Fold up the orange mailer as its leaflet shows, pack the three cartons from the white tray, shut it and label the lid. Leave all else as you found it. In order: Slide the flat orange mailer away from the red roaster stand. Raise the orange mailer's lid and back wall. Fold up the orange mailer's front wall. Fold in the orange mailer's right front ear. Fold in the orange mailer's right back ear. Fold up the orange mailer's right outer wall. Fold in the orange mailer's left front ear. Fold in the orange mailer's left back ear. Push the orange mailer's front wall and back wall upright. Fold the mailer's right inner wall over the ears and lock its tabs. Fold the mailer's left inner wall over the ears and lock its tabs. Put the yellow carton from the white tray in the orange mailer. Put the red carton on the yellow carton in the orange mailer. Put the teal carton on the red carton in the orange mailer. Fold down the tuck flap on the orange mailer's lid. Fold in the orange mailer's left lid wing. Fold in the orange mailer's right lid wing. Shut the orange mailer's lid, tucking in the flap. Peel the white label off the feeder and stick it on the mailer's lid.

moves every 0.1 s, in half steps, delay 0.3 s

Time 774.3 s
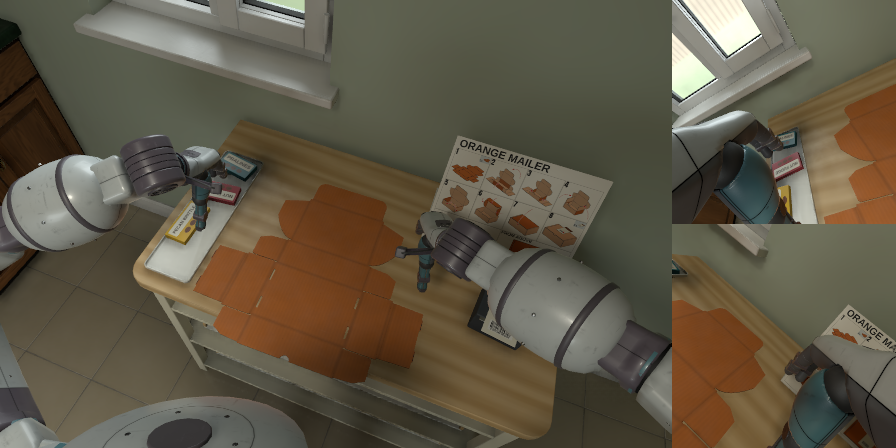C555 R564714379500600500512500599119t521486652i530630654m506630655e626629262 L446698401500600500488500401119t522514652i530370654m506370654e340687342

hold
R500496500 L500496500
R500488500e498486498 L500488500e508510504
R500476500e494470498 L500476498e514510507
R500466500e494458496 L500466498e514498505
R500458498e494454496 L500458498e516488503
R500450498e492448494 L500450500e516482503
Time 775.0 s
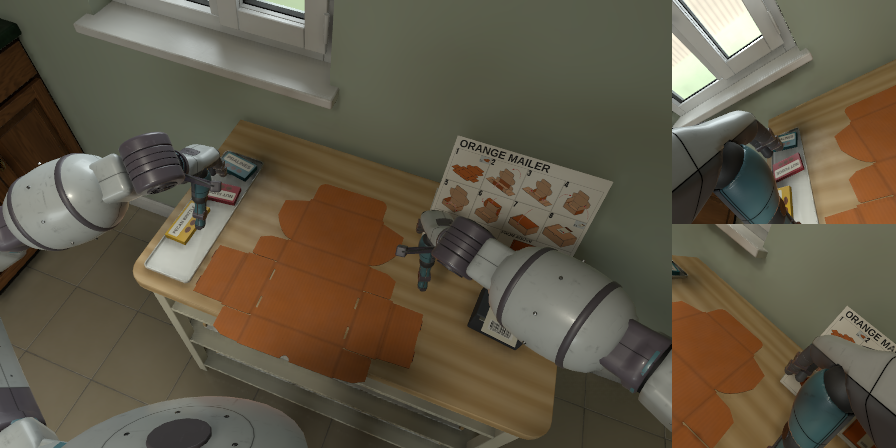C555 R564712379500600501512499599119t521486652i530630654m506630655e626628261 L446696401500600500488500401119t522514652i530370654m506370654e341688342

R500446500e492448494 L500448500e516478505
R500452500502500500500e492452494 L500454500e514476503
R500458500e494454496 L500460500e510474500
R500460500e494454498 L500460500502500500500e508472498
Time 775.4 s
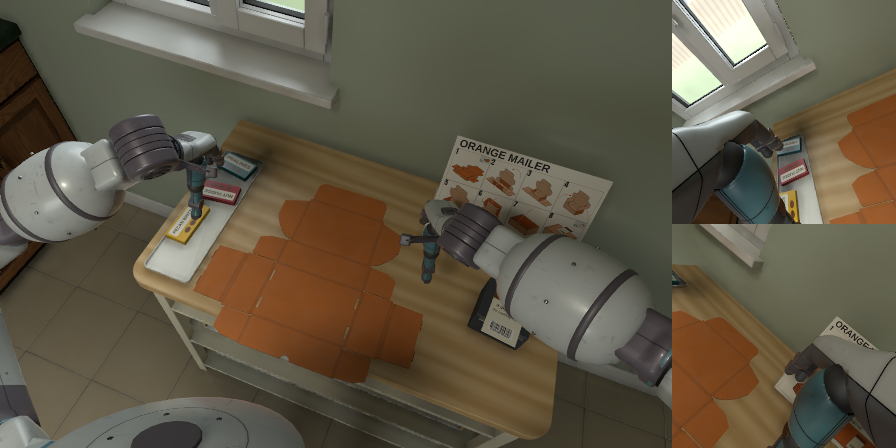C555 R564701379500600501512499599119t521486652i530630654m506630655e624618260 L446686401501600500488500401119t522514652i530370654m506370654e344686343

R500458502e494454500 L502456500e508470500
R500458500e494456498 L500456500e510470500
R500458500e494456498 L500460500e510472500
R500458500e494456498 L500460500e508470500
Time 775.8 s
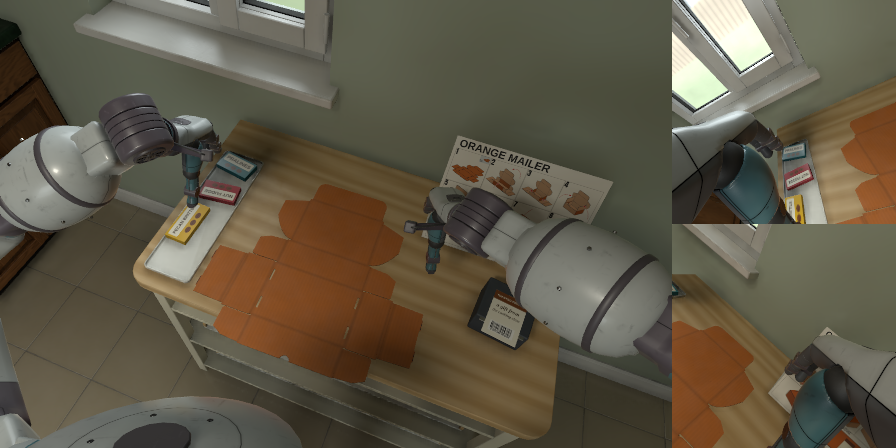C555 R564692379500600501512499599119t521486652i530630654m506630655e623607259 L446676401501600501488501401119t522514652i530370654m506370654e347680343

R500460500e496458498 L500460500e508470498
R500460500e496456498 L500458500e508468498
R500458500e494454498 L500458500e508468498
R500458500e494454498 L500458500e508468498
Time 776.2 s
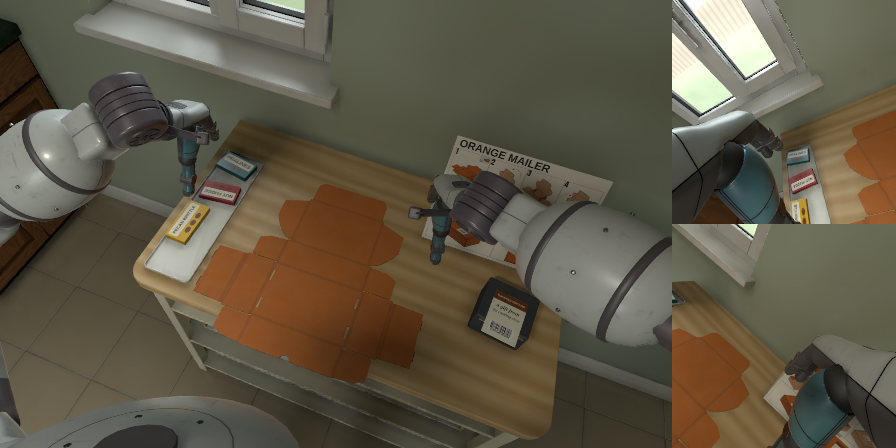C555 R564682379500600501512499599119t521486652i530630654m506630655e621597259 L446667401501600501488501401119t522514652i530370654m506370654e348674343

R500460500e494454498 L500462500e508468496
R500458500e494452498 L500460500e508466496
R500458500e494452500 L500460500e508468494
R500458500e492448500 L500458500e508466494
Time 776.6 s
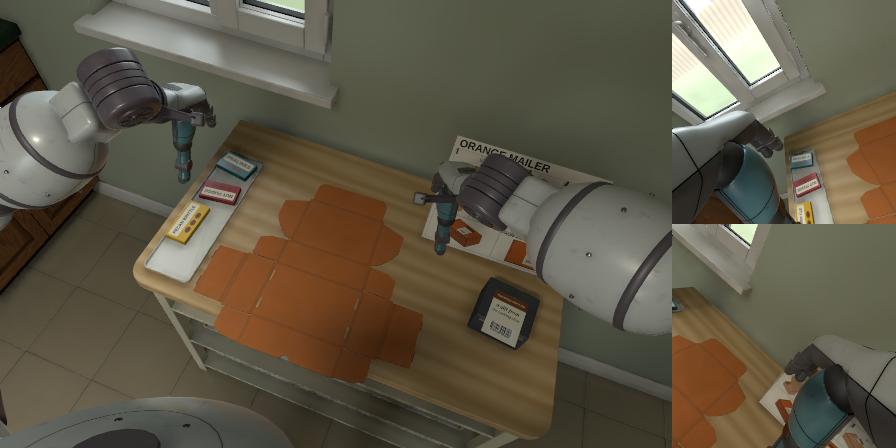C555 R564673379500600501512499599119t521486652i530630654m506630655e620588258 L446657401501600501488501401119t522514652i530370654m506370654e350667343

R500460500e490448500 L500460500e510468494
R500468500e492452502 L500468500e510474492
R500480500e492456506 L500480500e509480488
R500490502498500500500e494470508 L500492502498500502500e508494492
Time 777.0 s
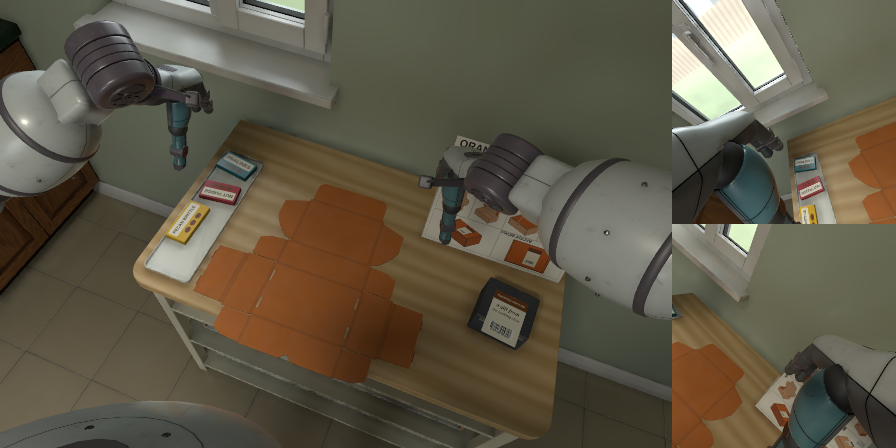C555 R564664379500600501512499599119t521486652i530630654m506630655e619577258 L446648401501600501488501401119t522514652i530370654m506370654e352660342

R500502502 L500502502e510508498
L502506502
hold
R500494498
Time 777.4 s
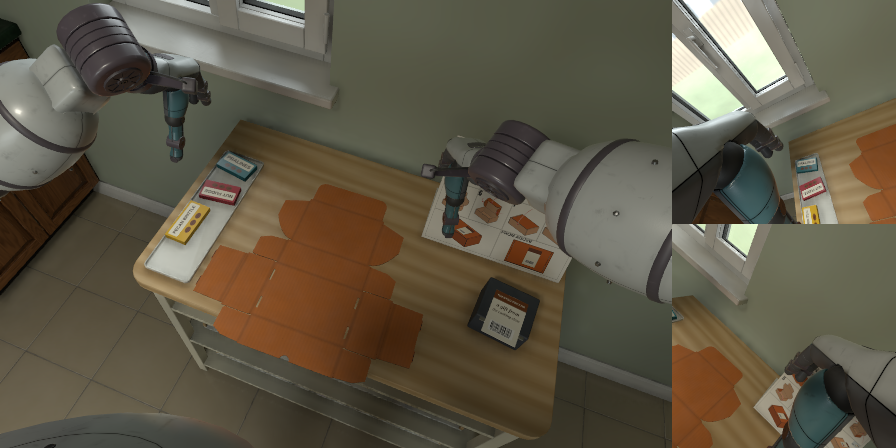C555 R564660379500600500512500599119t521486652i530630654m506630655e617567259 L446645401500600500488500401119t522514652i530370654m506370654e354655340

hold
B499501499
B496506490
B490514475
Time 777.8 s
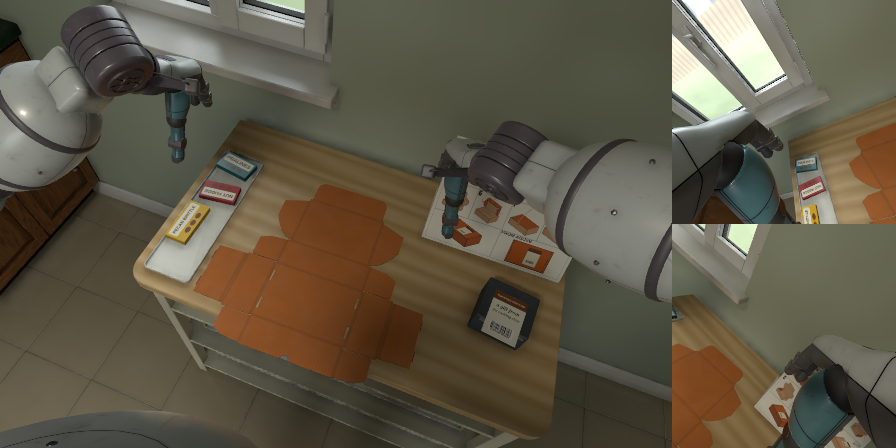C555 R564661379500600500512500599119t521486652i530630654m506630655e617568260 L446645401500600500488500401119t522514652i530370654m506370654e355657340

B484522461
B480527452
B479529449
B481527454
